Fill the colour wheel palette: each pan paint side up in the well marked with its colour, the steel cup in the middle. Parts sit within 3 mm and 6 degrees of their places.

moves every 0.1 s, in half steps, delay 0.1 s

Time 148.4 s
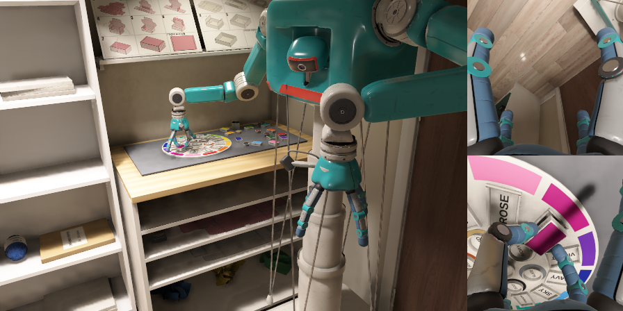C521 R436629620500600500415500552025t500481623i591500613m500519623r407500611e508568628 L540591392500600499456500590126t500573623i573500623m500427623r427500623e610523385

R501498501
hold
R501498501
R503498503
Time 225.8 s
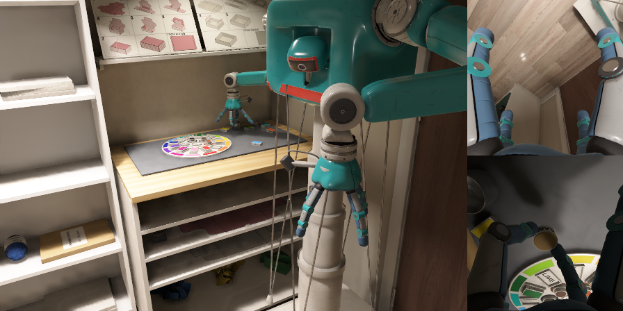C521 R492623679500600500464500407025t500480623i593500611m500518623r409500613e555558645 L540591392499600499456500590126t500573623i573500623m500427623r427500623e610523385

R421494396500526500500e457544467
R418500393500528500500e447544461
R418500393500530500500e439542457
R420502392497528500500e435540453
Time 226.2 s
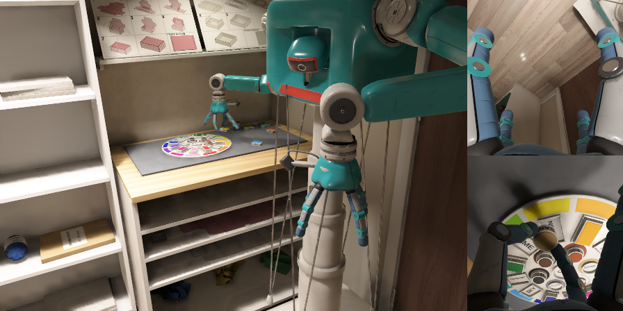C521 R475622657500600500446500416025t500480623i593500611m500518623r409500613e546567638 L540591392499600499456500590126t500573623i573500623m500427623r427500623e610523385

R423506397499526501500e433538449
R434520412500524500500
R449532431500518500500
R469530457500512500500
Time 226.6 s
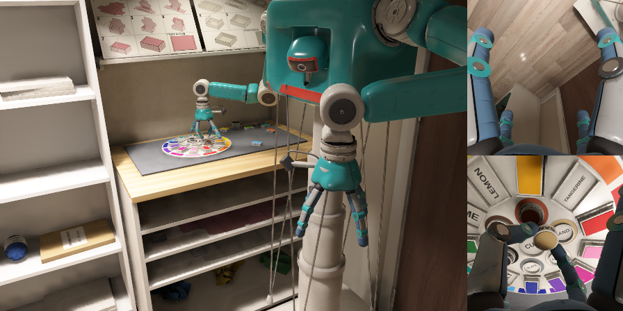C521 R459625636500600500431500427025t500480623i593500611m500518623r409500613e532575627 L540591392500600499456500590126t500573623i573500623m500427623r427500623e610523385

R485520478
R494510492
hold
hold
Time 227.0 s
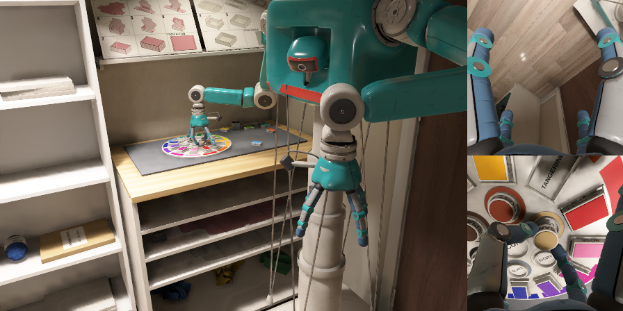C521 R456629631500600500428500430025t500480623i593500611m500518623r409500613e528577622 L540591392500600499456500590126t500573623i573500623m500427623r427500623e610523385

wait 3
R503498503
R503498503500502500500
hold
hold
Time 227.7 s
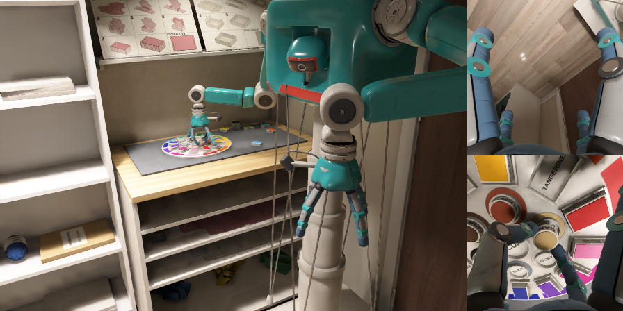C521 R456629631500600500428500430025t500480623i593500611m500518623r409500613e528577622 L540591392500600499456500590126t500573623i573500623m500427623r427500623e610523385

R499498499
R497498497
R496500499
R496504499
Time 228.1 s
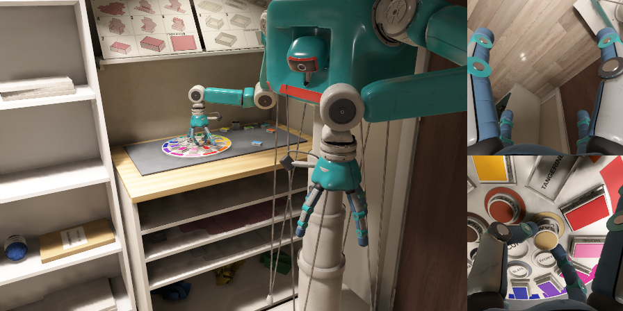C521 R456629631500600500428500431025t500480623i593500611m500518623r409500613e528577622 L540591392500600499456500590126t500573623i573500623m500427623r427500623e610523385

R499508499
R500510500
R501508501
R500504500
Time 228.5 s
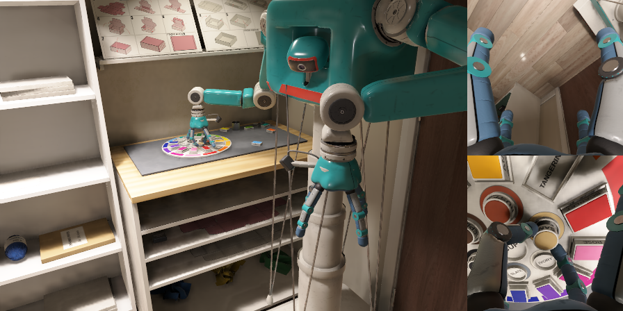C521 R455631631500600500428500431025t500480623i593500611m500518623r409500613e527577622 L540591392500600499456500590126t500573623i573500623m500427623r427500623e610523385

R500502500
R500500500
hold
hold
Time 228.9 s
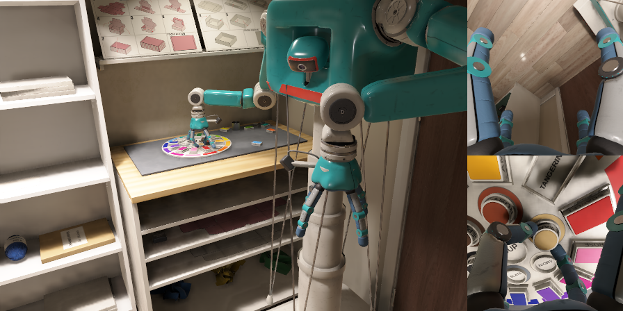C521 R455632631500600500428500431025t500480623i593500611m500518623r409500613e527577622 L540591392499600499456500590126t500573623i573500623m500427623r427500623e610523385

R500498500
R500496500
hold
R500496500
R500498500
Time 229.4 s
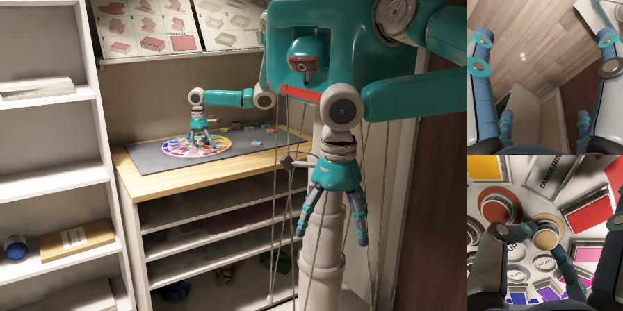C521 R455632631500600500428500431025t500480623i593500611m500518623r409500613e527577622 L540591392500600499456500590126t500573623i573500623m500427623r427500623e610523385

R500500500
hold
R500500500
hold
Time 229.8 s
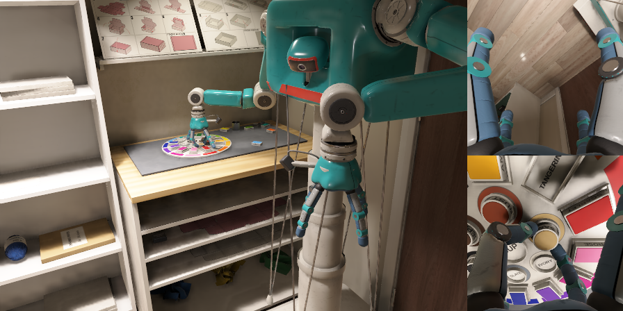C521 R455632631500600500428500431025t500480623i593500611m500518623r409500613e527577622 L540591392499600499456500590126t500573623i573500623m500427623r427500623e610523385

hold
hold
R500498500
R500496500
hold
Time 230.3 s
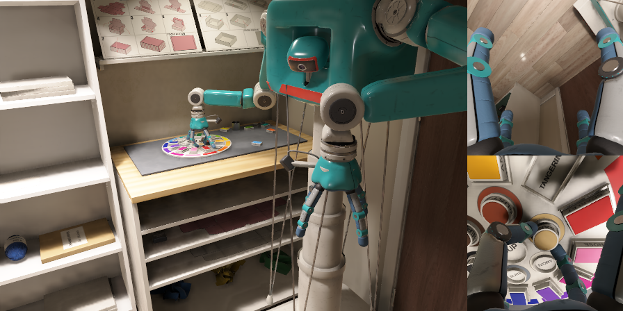C521 R455632631500600500428500431025t500480623i593500611m500518623r409500613e527577622 L540591392499600499456500590126t500573623i573500623m500427623r427500623e610523385

hold
hold
R500500500
hold
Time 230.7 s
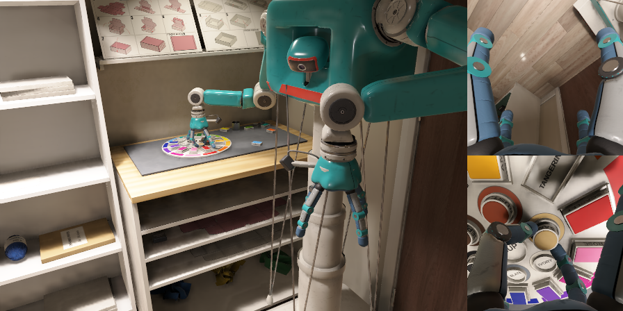C521 R455632631500600500428500431025t500480623i593500611m500518623r409500613e527577622 L540591392500600499456500590126t500573623i573500623m500427623r427500623e610523385

hold
hold
R500498500
R500496500
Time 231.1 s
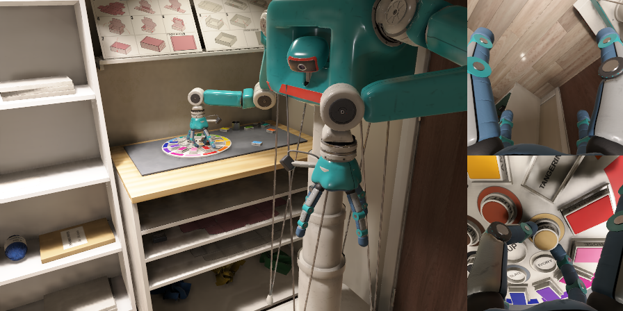C521 R455632631500600500428500431025t500480623i593500611m500518623r409500613e527577622 L540591392499600499456500590126t500573623i573500623m500427623r427500623e610523385

hold
hold
hold
R500500500
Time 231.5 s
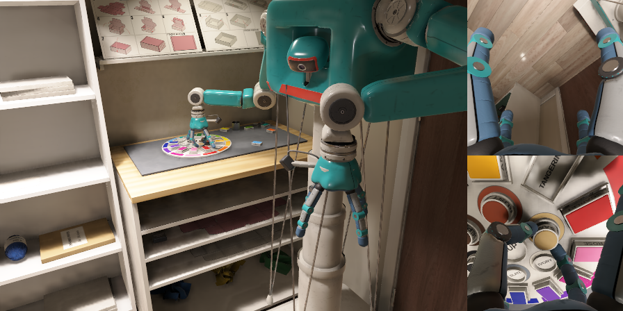C521 R455632631500600500428500431025t500480623i593500611m500518623r409500613e527577622 L540591392500600499456500590126t500573623i573500623m500427623r427500623e610523385

hold
R500500500
hold
hold
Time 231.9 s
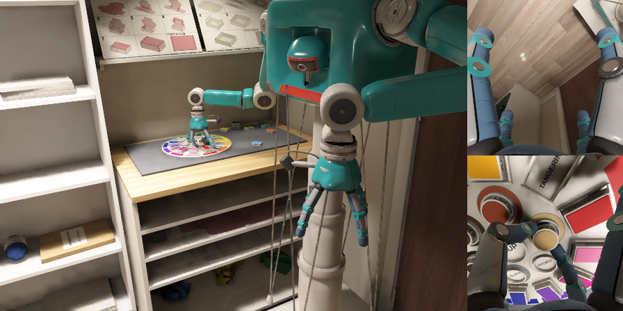C521 R455632631500600500428500431025t500480623i593500611m500517623r409500613e527577622 L540591392499600499456500590126t500573623i573500623m500427623r427500623e610523385

R500498500
R500496500
hold
hold
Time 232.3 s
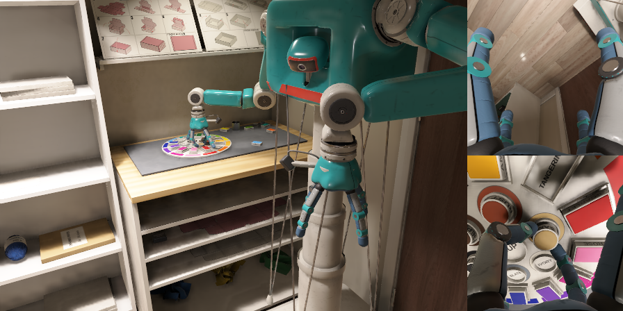C521 R455632631500600500428500431025t500480623i593500611m500518623r409500613e527577622 L540591392499600499456500590126t500573623i573500623m500427623r427500623e610523385

hold
R500500500
hold
R500500500
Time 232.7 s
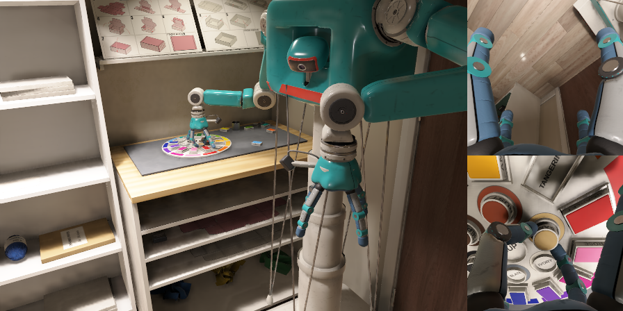C521 R455632631500600500428500431025t500480623i593500611m500518623r409500613e527577622 L540591392499600499456500590126t500573623i573500623m500427623r427500623e610523385

hold
hold
R500496500
R501494501
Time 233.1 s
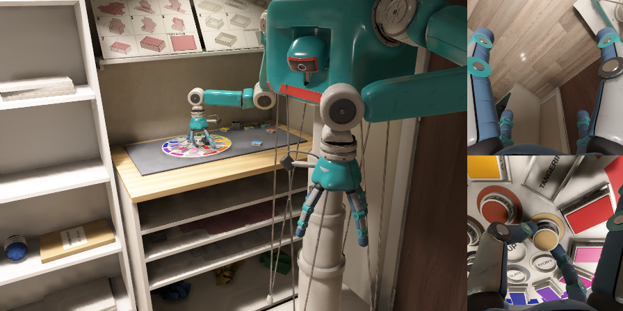C521 R455632631500600500428500431025t500480623i593500611m500517623r409500613e527577622 L540591392499600499456500590126t500573623i573500623m500427623r427500623e610523385

R504496501
R506498502t500504498i499500500r501500501
hold
R501500501
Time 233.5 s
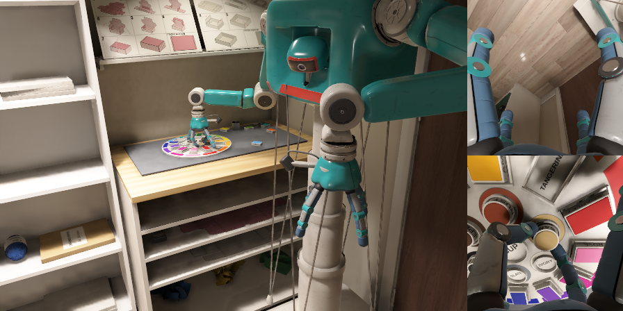C521 R456632631500600500428500431024t500480623i592500612m500518623r410500613e528577622 L540591392500600499456500590126t500573623i573500623m500427623r427500623e610523385

Rt500502499i498500502
R500500500
hold
hold
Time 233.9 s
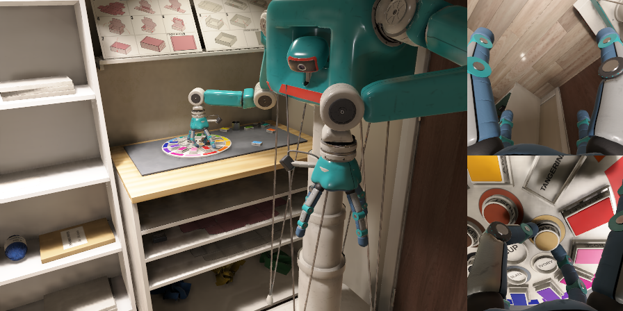C521 R456632631500600500428500431025t500481622i591500613m500519623r410500614e528577622 L540591392500600499456500590126t500573623i573500623m500427623r427500623e610523385

Ri500500499m500497499
Rt500501500i501500499m500499500
R501496501t500499500i501500499m500501500
R501492501t500498500m500502500
R501482501t500496500m500504500
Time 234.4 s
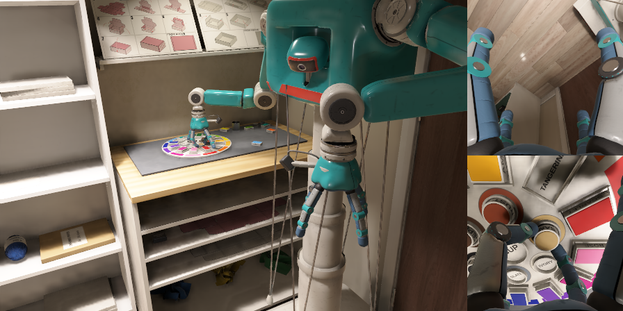C521 R456632631500600500428500431026t500480623i591500613m500519624r410500614e528577622 L540591392500600499456500590126t500573623i573500623m500427623r427500623e610523385

R506472502t500495500m500505500
R521464513t500494500i503500498m500508500r497500498
R538464526i504500497r495500496
R565476544500502500500i504500497r495500496
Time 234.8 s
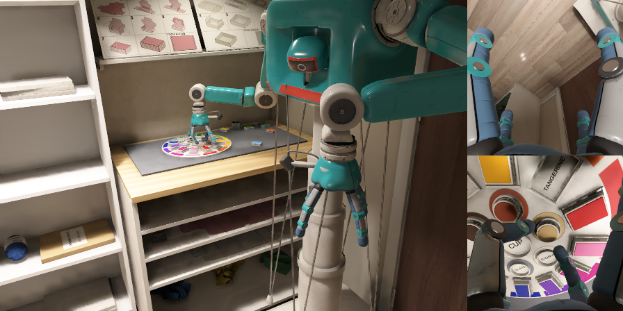C521 R458627632500600500428500431036t500475623i592500612m500524624r409500613e530576624 L540591392500600499456500590126t500573623i573500623m500427623r427500623e610523385

R587490558i502500498e579490516
R602496566500502500500r498500498e590486513
R608498571500502500500i502500498r499500499e593478516
R611498574i503500497e592470514
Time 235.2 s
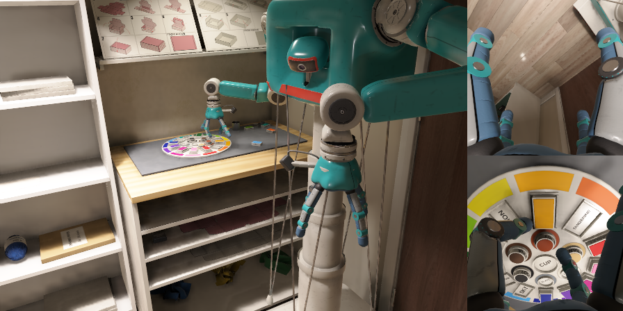C521 R475624644500600500427500432043t500472623i594500611m500528624r405500609e546574628 L540591392500600499456500590126t500573623i573500623m500427623r427500623e610524385

R611498574500502500500e586466509
R611498574500504500500e580466507
R609498573e571464504
R609496573500502500500e564464503
